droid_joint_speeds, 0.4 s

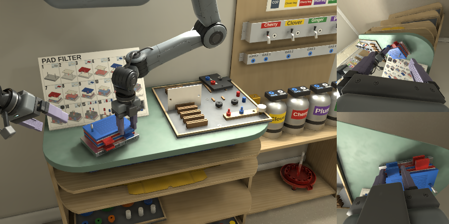R joints 22 23 -107 106 -38 -73 -69, 53 -34 78, 6 4 -100, -53 85 0, 44. L joints -51 63 -90 117 57 11 30, -138 175 244, 41 -54 -73, 35 84 -43, 94. Torso joints 738. Base. Camera -954 -77 735, 85 -9 -51, -12 -99 -1

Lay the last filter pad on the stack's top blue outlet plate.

[-0.09, 0.05, 0.15, 0.09, -0.14, -0.09, 0.00, 0.55, 0.00, 0.00, 0.00, 0.00, 0.00, 0.00, 0.00, 0.00, 0.000, 0.000, 0.000, 0.000]
